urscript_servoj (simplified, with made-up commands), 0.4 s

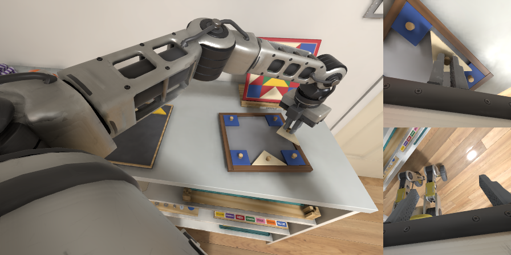R joints -7 106 33 133 -61 96 -129, 274 -297 1059, 0 0 -100, 0 -100 0, 110. L joints 92 2 -109 51 -80 69 26, 583 17 867, 13 -5 -99, -36 -93 0, 12. Torso joints 382. Base. Head 39 47. Camera 102 50 1254, 53 43 -74, 63 -78 0
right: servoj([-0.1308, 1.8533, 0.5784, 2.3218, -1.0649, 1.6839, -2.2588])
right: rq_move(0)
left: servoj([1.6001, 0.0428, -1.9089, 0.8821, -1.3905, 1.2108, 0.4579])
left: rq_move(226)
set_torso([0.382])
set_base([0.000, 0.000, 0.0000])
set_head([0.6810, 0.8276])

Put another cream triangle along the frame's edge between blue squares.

right: servoj([-0.1307, 1.8519, 0.5780, 2.3214, -1.0649, 1.6842, -2.2594])
left: servoj([1.5868, 0.0191, -1.9103, 0.8394, -1.3914, 1.2117, 0.4543])
left: rq_move(254)
set_base([0.000, 0.000, -0.0002])
set_head([0.6798, 0.8276])
